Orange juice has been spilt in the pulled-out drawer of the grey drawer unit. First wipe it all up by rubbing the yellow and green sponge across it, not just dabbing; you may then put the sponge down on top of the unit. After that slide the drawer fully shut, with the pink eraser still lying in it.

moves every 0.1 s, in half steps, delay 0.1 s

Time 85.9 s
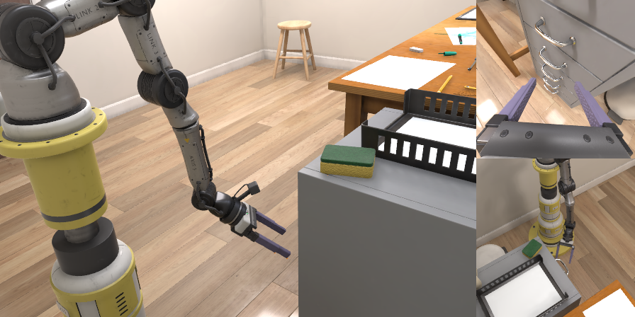C527 R518668465577564503503500400080e458557451

hold
hold
hold
hold
hold
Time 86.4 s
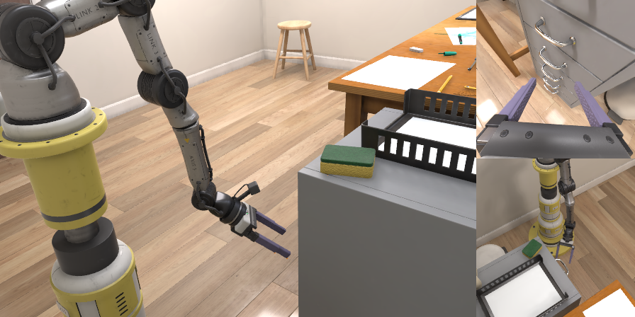C527 R518668465577564503503500400080e458557451

hold
hold
hold
hold
hold
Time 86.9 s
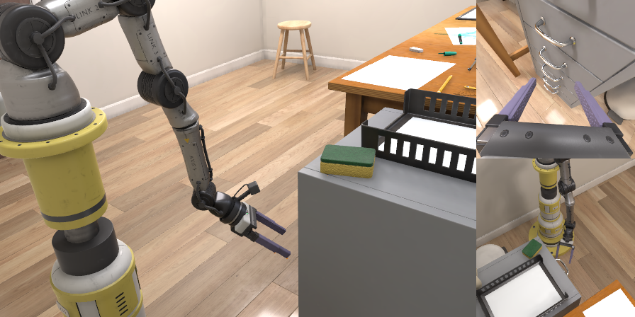C527 R518668465577564503503500400080e458557451

done
